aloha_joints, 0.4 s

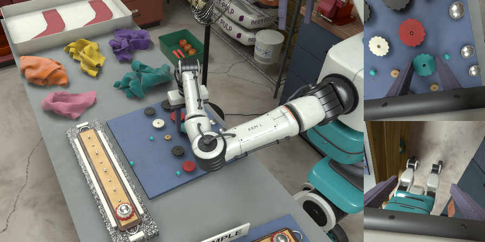R joints 118 22 -96 74 -47 105 -122, 425 -85 280, -29 12 -95, -2 -99 -12, 128. L joints 38 72 -34 108 78 -99 11, 401 411 32, 0 0 -100, -30 -95 0, 52. Torso joints 357. Base. Camera -301 909 923, 59 -40 -71, -56 -83 0
[0.659, 1.250, -0.593, 1.890, 1.353, -1.735, 0.185, 0.41, 2.062, 0.387, -1.679, 1.300, -0.829, 1.836, -2.137, 1.00, 0.357, 0.000, 0.000, 0.000]

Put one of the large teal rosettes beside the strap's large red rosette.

[0.740, 1.284, -0.542, 1.885, 1.428, -1.842, 0.163, 0.41, 2.062, 0.387, -1.678, 1.300, -0.829, 1.836, -2.137, 1.00, 0.357, 0.000, 0.000, 0.000]
